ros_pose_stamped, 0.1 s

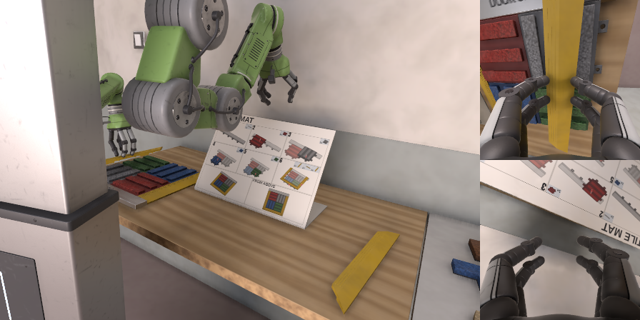R 537 -321 1121, 55 -14 -83, -3 98 -19, 54, tips 18 -35 147, 18 35 147, -18 35 146, -18 -35 147. L 523 253 861, -7 -19 -98, 42 89 -20, 31, tips 18 23 146, 18 -24 147, -18 -24 147, -18 26 147. Base. Camera -478 -439 1227, 93 21 -31, 24 -97 6
right_pose: {position: {x: 0.5368, y: -0.3207, z: 1.1212}, orientation: {x: -0.039, y: 0.955, z: -0.086, w: 0.282}}
right_gripper: {position: 0.0536}
right_thumb: {thumb_x: 0.0183, thumb_y: -0.0350, thumb_z: 0.1465}
right_index: {index_x: 0.0184, index_y: 0.0347, index_z: 0.1466}
right_middle: {middle_x: -0.0184, middle_y: 0.0350, middle_z: 0.1463}
right_ring: {ring_x: -0.0184, ring_y: -0.0349, ring_z: 0.1467}
left_pose: {position: {x: 0.5232, y: 0.2528, z: 0.8605}, orientation: {x: -0.216, y: -0.971, z: 0.099, w: 0.015}}
left_gripper: {position: 0.0312}
left_thumb: {thumb_x: 0.0185, thumb_y: 0.0231, thumb_z: 0.1460}
left_index: {index_x: 0.0184, index_y: -0.0241, index_z: 0.1465}
left_middle: {middle_x: -0.0184, middle_y: -0.0241, middle_z: 0.1466}
left_ring: {ring_x: -0.0184, ring_y: 0.0260, ring_z: 0.1465}
base: {forward: 0.0000, left: 0.0000, turn_left: 0.000}

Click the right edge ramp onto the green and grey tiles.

right_pose: {position: {x: 0.5366, y: -0.3205, z: 1.1213}, orientation: {x: -0.038, y: 0.955, z: -0.086, w: 0.282}}
right_gripper: {position: 0.0541}
right_thumb: {thumb_x: 0.0183, thumb_y: -0.0349, thumb_z: 0.1465}
right_index: {index_x: 0.0184, index_y: 0.0345, index_z: 0.1466}
right_middle: {middle_x: -0.0184, middle_y: 0.0348, middle_z: 0.1463}
right_ring: {ring_x: -0.0184, ring_y: -0.0347, ring_z: 0.1467}
left_pose: {position: {x: 0.5528, y: 0.2996, z: 0.8535}, orientation: {x: -0.189, y: -0.977, z: 0.093, w: 0.013}}
left_gripper: {position: 0.0166}
left_thumb: {thumb_x: 0.0185, thumb_y: 0.0115, thumb_z: 0.1424}
left_index: {index_x: 0.0184, index_y: -0.0043, index_z: 0.1395}
left_middle: {middle_x: -0.0184, middle_y: -0.0047, middle_z: 0.1401}
left_ring: {ring_x: -0.0184, ring_y: 0.0055, ring_z: 0.1398}
base: {forward: 0.0001, left: 0.0001, turn_left: 0.000}
